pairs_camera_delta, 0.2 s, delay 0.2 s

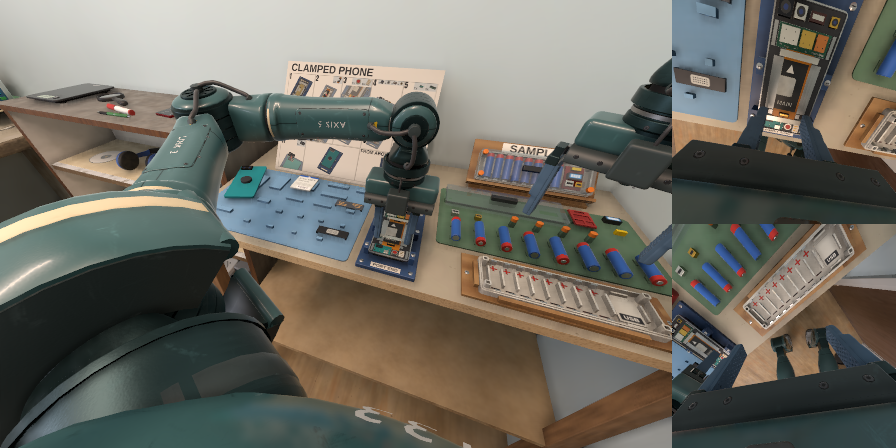R 309 2 321, 0 77 64, 67 48 -57, 110. L 107 18 488, 0 76 65, 94 22 -26, 45. Base. Head 48 40. Camera 383, 0 -77 -64

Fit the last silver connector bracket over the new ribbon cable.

L: position x=+1 y=+6 z=+4 rotation rx=+0.0 ry=+0.1 rz=-0.1 grip=-10 | base forward=+0 left=+0 turn_left=+0.0
